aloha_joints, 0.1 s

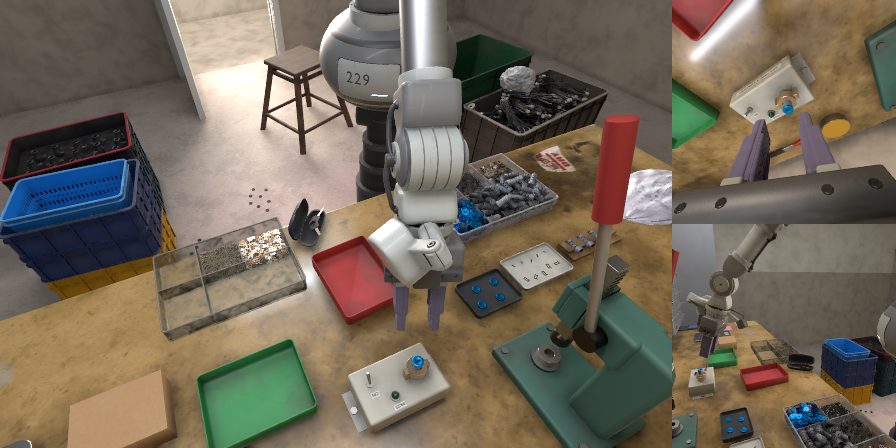R joints -19 72 3 68 -8 20 6, 665 240 844, 32 12 -94, -35 94 0, 34. Torso joints 225. Camera 956 259 1310, -64 -29 -71, -37 93 -5
[-0.332, 1.256, 0.054, 1.186, -0.135, 0.357, 0.104, 0.36, 0.225]

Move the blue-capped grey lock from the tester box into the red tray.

[-0.336, 1.301, 0.055, 1.137, -0.138, 0.340, 0.099, 0.36, 0.225]
